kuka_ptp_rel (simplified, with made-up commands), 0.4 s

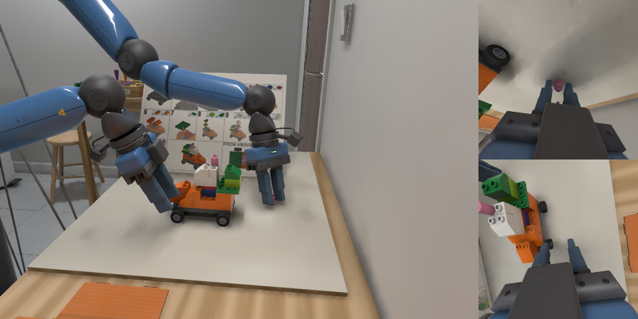R joints -21 -1 109 0 -82 17, 488 -58 83, 40 15 -90, 10 -99 -12, 38. L joints -7 37 45 11 -68 141, 682 100 29, 22 -21 -95, 69 73 0, 26. Torso joints 704. Base. Camera 743 -614 396, -18 92 -36, 98 20 1

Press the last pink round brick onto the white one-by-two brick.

L: PTP_REL {A1 0.00, A2 0.00, A3 0.01, A4 0.00, A5 -0.05, A6 0.01}
L: GRIP(0.0)
